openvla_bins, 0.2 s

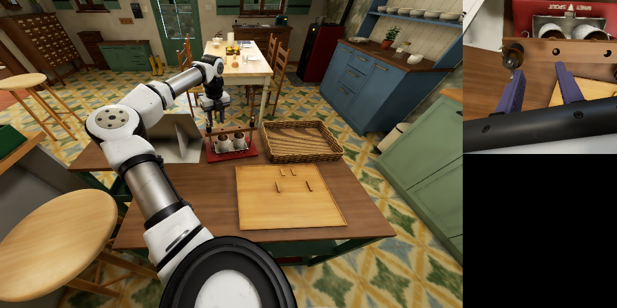R -66 -143 685, 0 68 73, 89 -33 31, 42. Base. Camera 609, 0 -68 -73

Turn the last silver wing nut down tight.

113 129 127 129 116 116 97 128 128 128
